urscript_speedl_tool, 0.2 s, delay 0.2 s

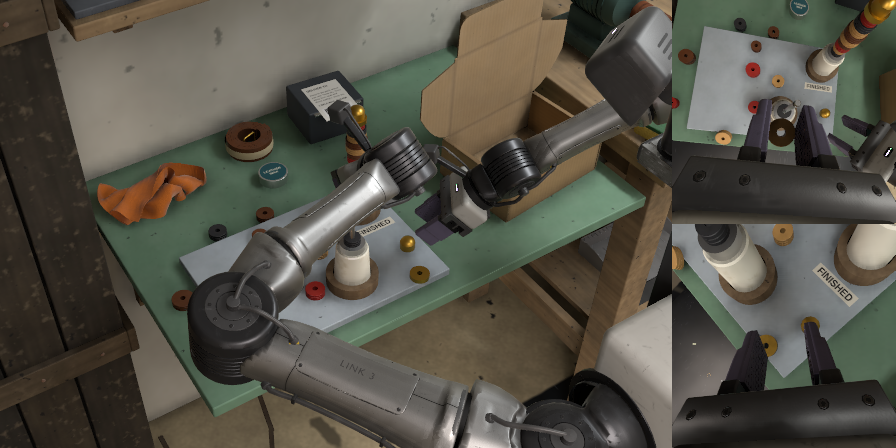R 137 1087 1126, -70 71 3, 4 0 100, 40. L 13 929 1050, -35 72 60, 86 0 51, 26. Base. Camera 1989, -1 69 72, 100 1 0

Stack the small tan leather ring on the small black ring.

speedl(in_tool([0.000, 0.000, 0.000, 0.00, 0.00, 0.00]), a=5) # right
rq_move(147) # right
speedl(in_tool([0.003, 0.005, -0.003, -0.02, -0.02, 0.03]), a=5) # left
rq_move(254) # left
set_base([0.000, 0.000, 0.00])
